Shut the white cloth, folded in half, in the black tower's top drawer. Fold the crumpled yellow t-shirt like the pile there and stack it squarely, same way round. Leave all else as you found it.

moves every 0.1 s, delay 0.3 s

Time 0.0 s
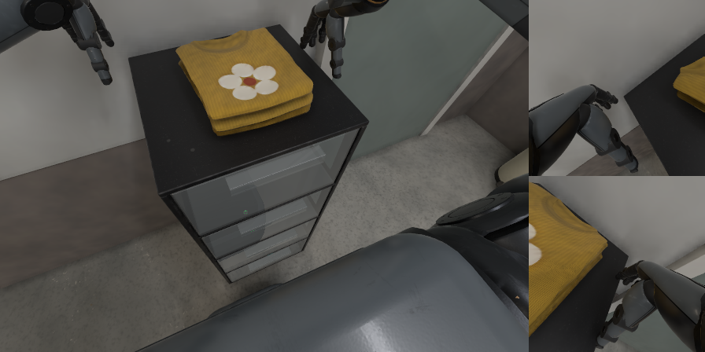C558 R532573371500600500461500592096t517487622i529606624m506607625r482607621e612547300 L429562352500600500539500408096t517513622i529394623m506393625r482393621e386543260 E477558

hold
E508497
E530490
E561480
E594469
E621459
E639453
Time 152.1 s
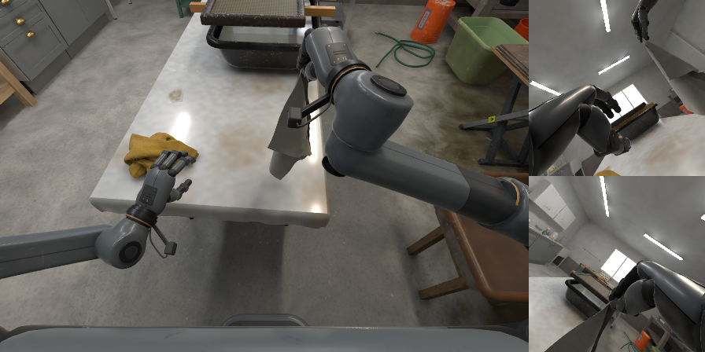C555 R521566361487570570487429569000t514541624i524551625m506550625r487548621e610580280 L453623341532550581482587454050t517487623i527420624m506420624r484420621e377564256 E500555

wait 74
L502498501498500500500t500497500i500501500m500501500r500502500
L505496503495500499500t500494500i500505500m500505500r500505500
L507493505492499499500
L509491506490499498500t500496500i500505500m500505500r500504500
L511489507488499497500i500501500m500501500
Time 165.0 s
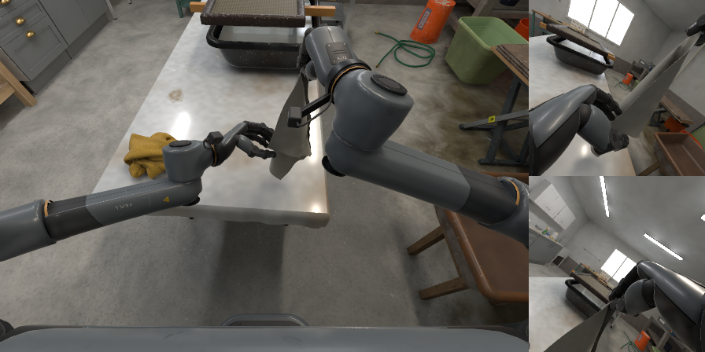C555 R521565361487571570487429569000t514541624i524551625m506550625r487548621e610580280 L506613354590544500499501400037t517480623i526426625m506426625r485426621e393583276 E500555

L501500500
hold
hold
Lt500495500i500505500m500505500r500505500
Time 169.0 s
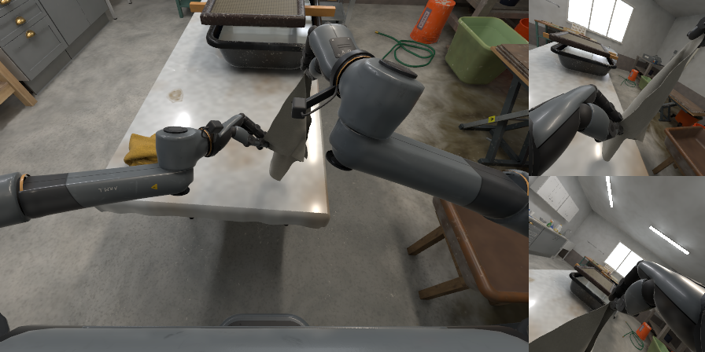C555 R524566360490579561488438578000t514541624i524551625m506550625r487548621e611577282 L499609356581559501499502400000t514460624i524451624m506451625r487452621e388564282 E500555

R505502499490502498500 L485483502500500514500
R505502499491502499500 L487483502501500514500
R505503500491502499500 L489483501501500514500
R505503500492502499500 L491483501501499514500e505467500
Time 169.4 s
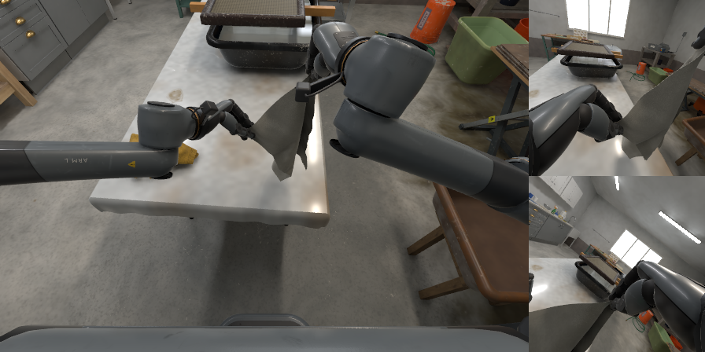C555 R526567359494587549489450586000t514541624i524551625m506550626r487548621e610574285 L491602358567574502499503400000t514460624i524451624m506451626r487452621e387544284 E500555

R505504500492502499500 L492483501502499514500e506472500
R505505500492501499500 L493483500503500514500e505477499
R504506499493501499500 L494482499503500513500e506479499
R504507499493501500500 L494482500503500513500
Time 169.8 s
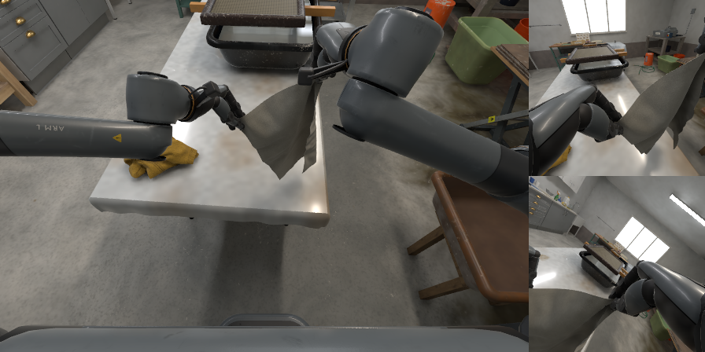C555 R528569359496592538491462592000t514541624i524551625m506550626r487548621e609573287 L487595358551586505499506400000t514460624i524451624m506451626r487452621e389530284 E500555

R504508500493501500500 L494482500502500514500
R504509501493502499500 L496482500502500514500
R504510501492502499500 L497482500503500513500
R504510500493501500500 L498483500503500512500
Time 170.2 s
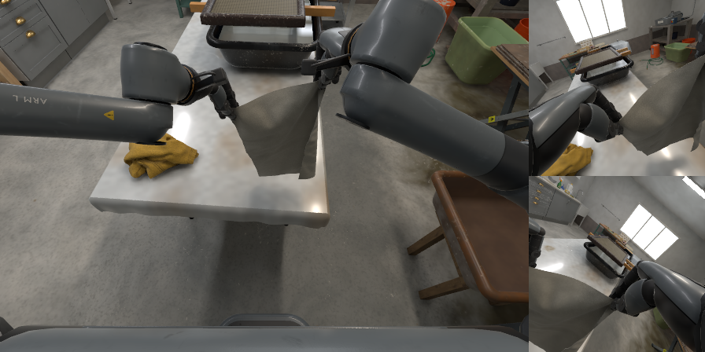C555 R530572358497596528492472596000t514541624i524551625m506550626r487548621e609572287 L483588358532594508498509400000t514460624i524451624m506451625r487452621e392522283 E500555

R503509500494501500500 L499484500502500511500
R502508500495501499500 L500487499502500510500
R502506501496500499500 L501490500502499507500
R501504501498500500500 L501494500501499504500
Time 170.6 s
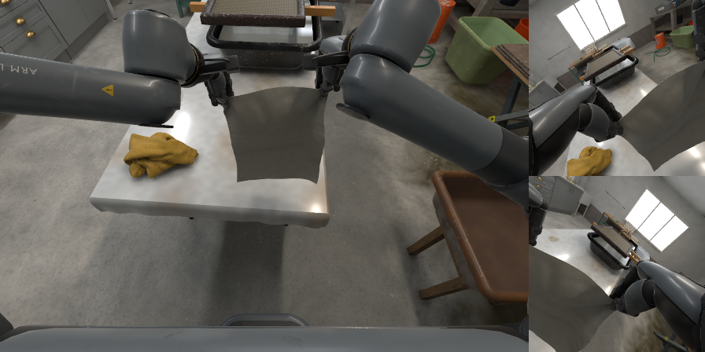C555 R532576358499598517494482598000t513541624i524551625m506551626r487548621e608572288 L481580358515598512496513401000t514460624i524451624m506451625r487452621e395516284 E500555

L500498500500500502500
hold
hold
hold
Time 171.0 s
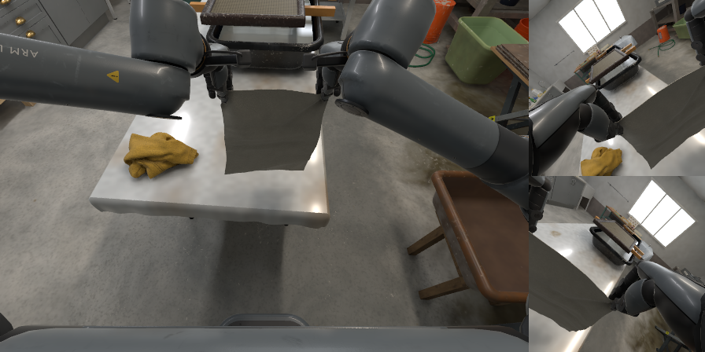C555 R532578358499599514494486599000t513541624i524551625m506551626r487548621e608573288 L481578358508599513496514401000t514460624i524451624m506451625r487452621e397514285 E500555

hold
hold
hold
hold
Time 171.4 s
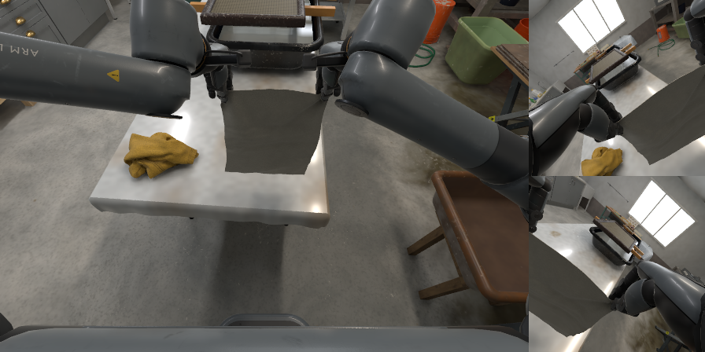C555 R532578358499599514494486599000t513541624i524551625m506551626r487548621e608573288 L481578358508599513496514401000t514460624i524451624m506451625r487452621e397514285 E500555

hold
hold
hold
hold
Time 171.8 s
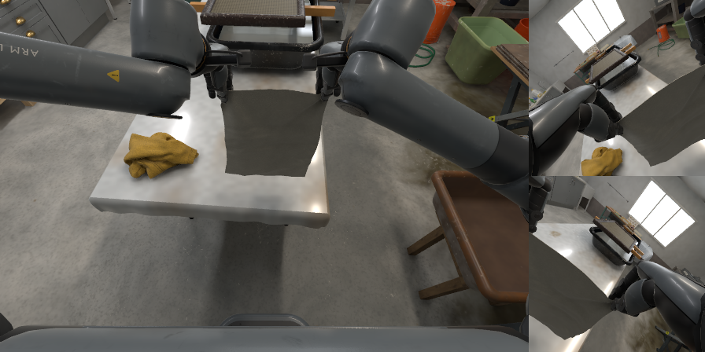C555 R532578358499599514494486599000t513541624i524551625m506551626r487548621e608573288 L481578358508599513496514401000t514460624i524451624m506451625r487452621e397514285 E500555

hold
hold
hold
R500499499e501496500 L500499500
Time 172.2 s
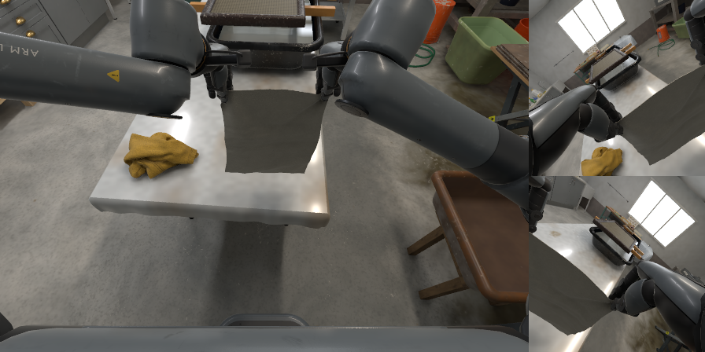C555 R532578358499599514494486599000t513541624i524551625m506551626r487548621e608573288 L481578358508599513496514401000t514460624i524451624m506451625r487452621e397514285 E500555

R500495500e501492500 L500495500e501493499
R500489500e500488500 L500489500e501488499
R500483499e500484500 L500483499e500484500
R500478499e500480501 L500479499e500480500
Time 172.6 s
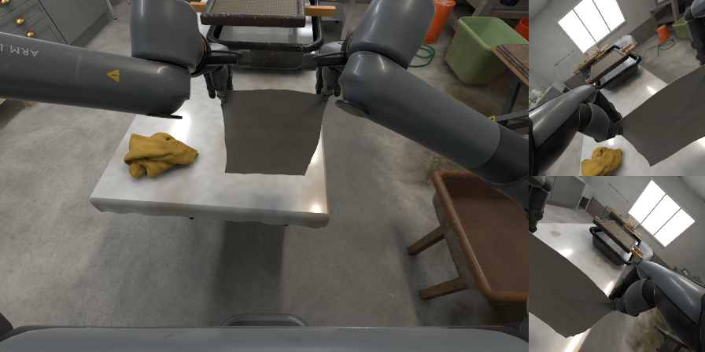C555 R532578358499599514494486599000t513541624i524551625m506551626r487548621e608572288 L481578358508599513496514401000t514460624i524451624m506451625r487452621e397514285 E500555

R500474500e499478502 L500474500e500478499
R500476500e499478501 L500476500e500479499
R500480500e500480500 L500479500e500480500
R500481500e500480500 L500481500e500480500
